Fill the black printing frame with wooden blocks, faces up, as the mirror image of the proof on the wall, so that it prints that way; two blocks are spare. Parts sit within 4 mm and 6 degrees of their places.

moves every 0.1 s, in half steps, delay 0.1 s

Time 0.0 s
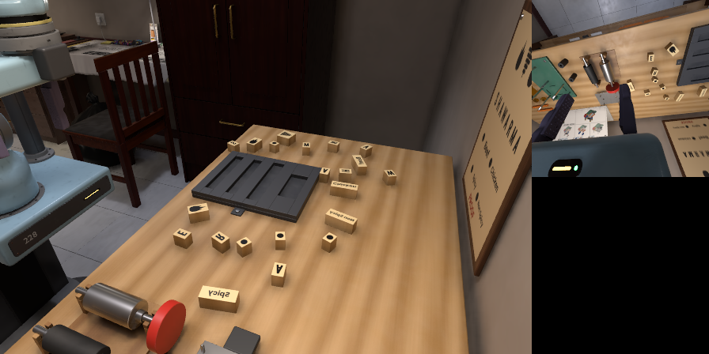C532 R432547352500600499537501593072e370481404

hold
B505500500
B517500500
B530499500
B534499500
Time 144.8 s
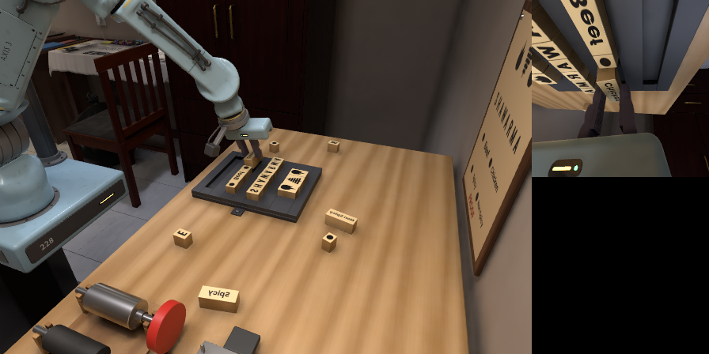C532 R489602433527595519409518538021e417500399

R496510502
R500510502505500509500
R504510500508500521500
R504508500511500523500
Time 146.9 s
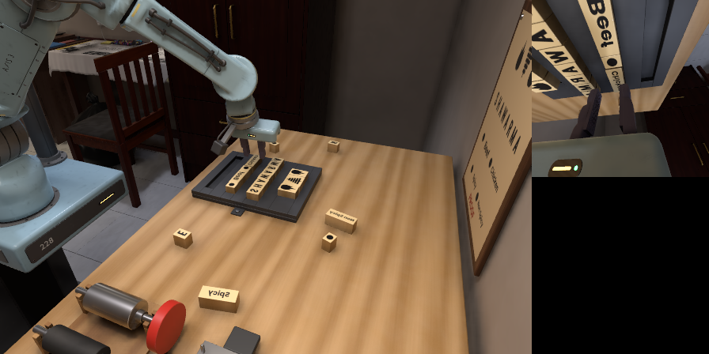C532 R490599429508597524405500531028e421505392

R537500401488448501500
R546502388488444501500
R550502386488444499500
R556502387488444497500
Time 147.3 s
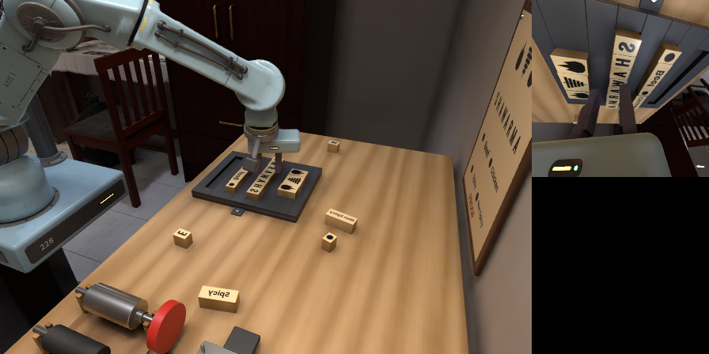C532 R498599407499599517400500493028e425513382

R560500387488444497500
R566504388487444495500
R566510392487446493500
R564514402489450493500
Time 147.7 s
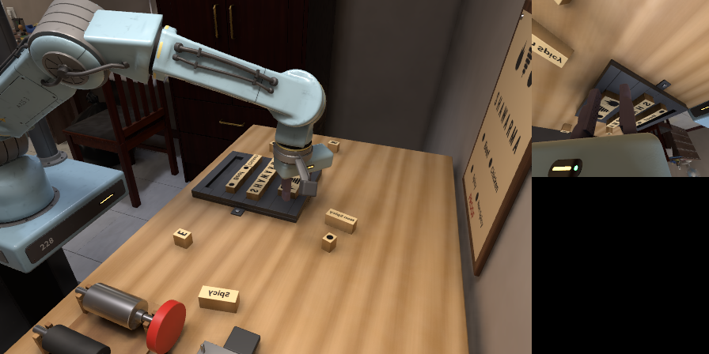C532 R512600382497600507411500454028e433526376

R561518415491456493500
R551516434493464495500
R537512454495474494500
R521506475498484496500e515548494
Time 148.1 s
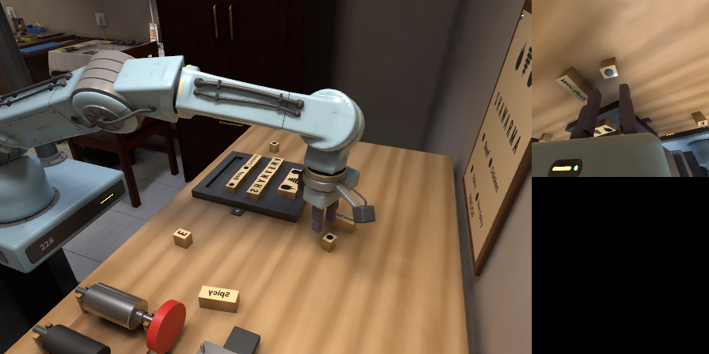C532 R523603366499600501429500430028e442543376

R509502489e505530487
hold
hold
hold
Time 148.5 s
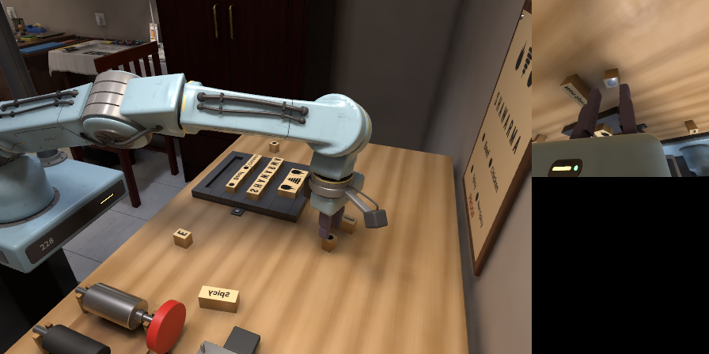C532 R525604363501600500432500427028e444550375

R502500500
hold
R500500500
hold
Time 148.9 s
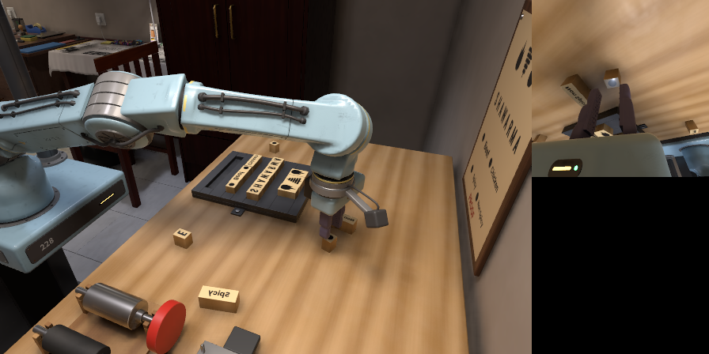C532 R525604363501600500432500426028e444550375

hold
hold
R500510498500502500500
R498522498
R498528498500502500500
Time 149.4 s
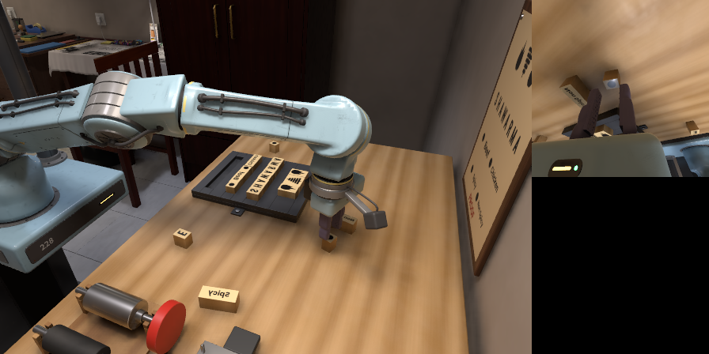C532 R525605363501600500432500427028e444550375

R500524498
R500516498
R500508498500500498485e500494500
Re500490502
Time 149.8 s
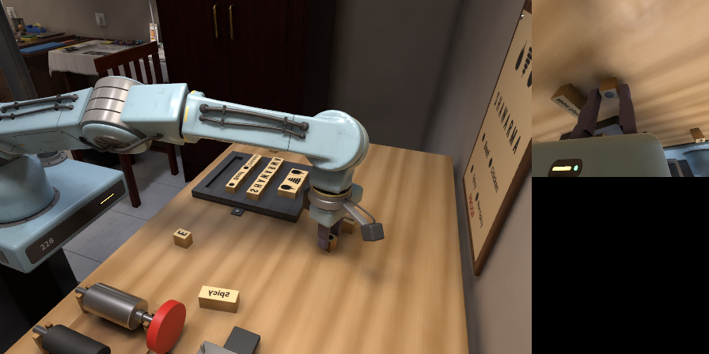C532 R525610363501600500431500427028e443552373

hold
hold
R500498500
R500482500
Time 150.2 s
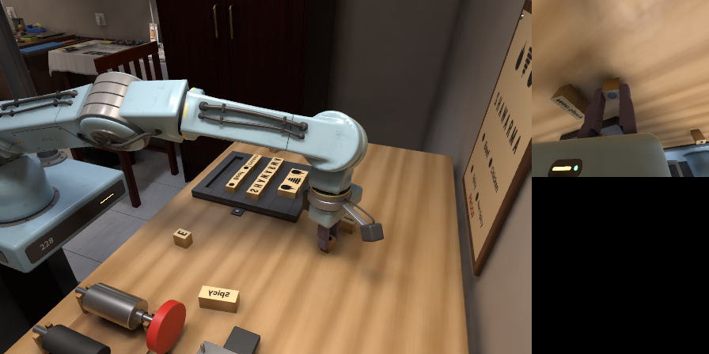C532 R525610363501600500431501427021e443550374

R498462502500502500500
R489440511502506500500
R478432523502514500500
R464452534502520498500
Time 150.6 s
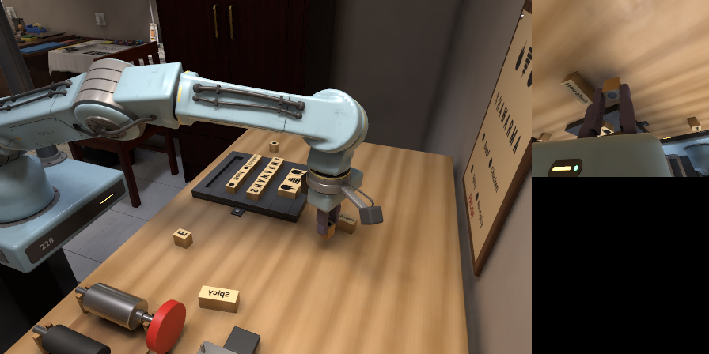C532 R523600364502600500429502430021e442546374

R455480543502526498500
R451494546504528498500
R445496552504532496500
R436498559504538496500
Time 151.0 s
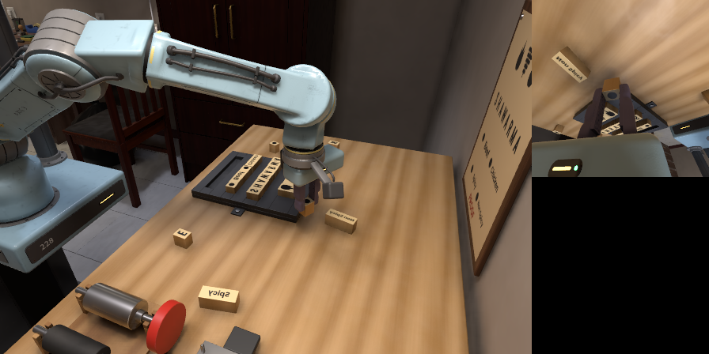C532 R514596374504600502417504445021e433529372

R429500566504544496500
R423502569502546496500
R418500574501550494500
R415500572501552494500
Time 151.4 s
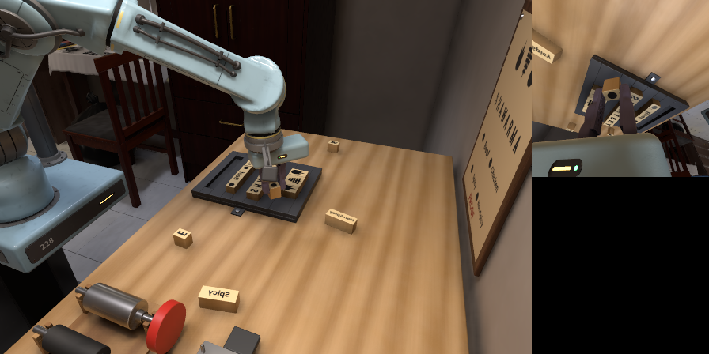C532 R498595388509600501404509475021e421513373

R417502566501552494500e450440542
R417506566501550494500
R417510564499548494500
R422514557499548494500
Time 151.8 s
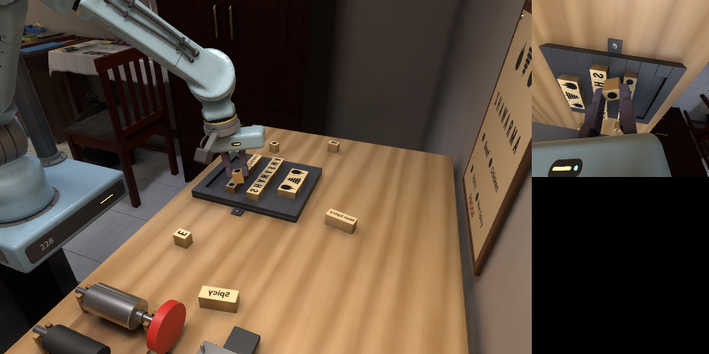C532 R480596403515599498402515512021e410499383

R433514546499540494500
R453512531498528496500
R474508517498516498500
R491504507
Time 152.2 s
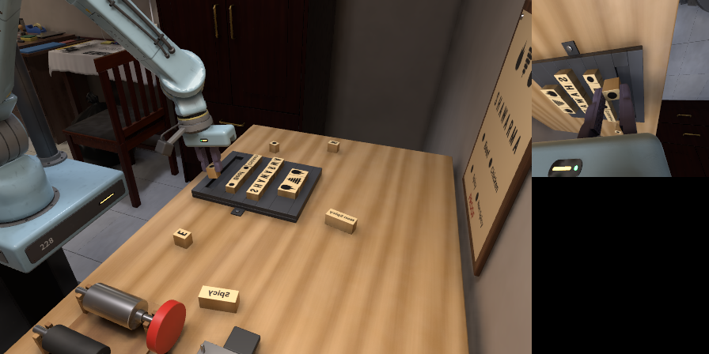C532 R467599412517598493409519536021e403491396

hold
hold
R500500500
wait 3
R500508500500500502500
R498514500
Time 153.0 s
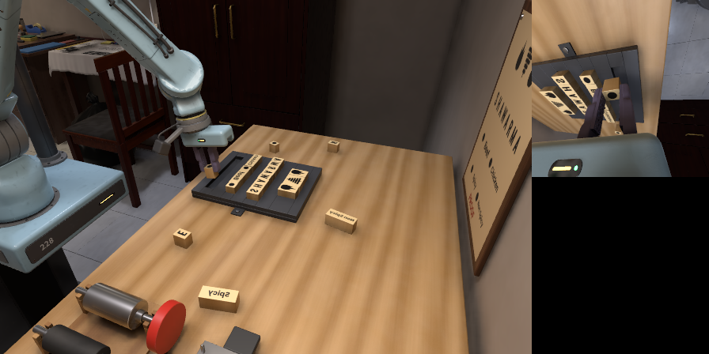C532 R467599412517598492409519538021e403491397

R498518500
R498516500
R498516500
R496514500
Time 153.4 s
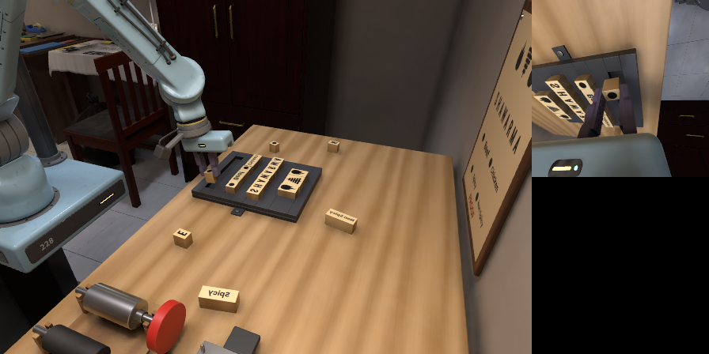C532 R466603412516598493409518538021e405492397

R496512502
R496510502500502502500
R498510498503502512500
R502510496508500521500
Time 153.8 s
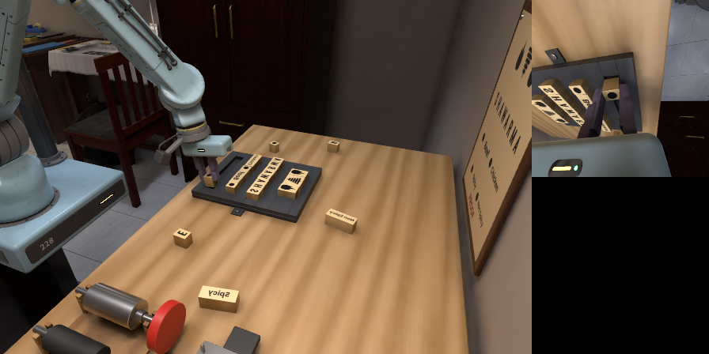C532 R466605413516598493409518538021e407493397

R502508496511500523500
R502506498508500519500
hold
R500502500502500504500
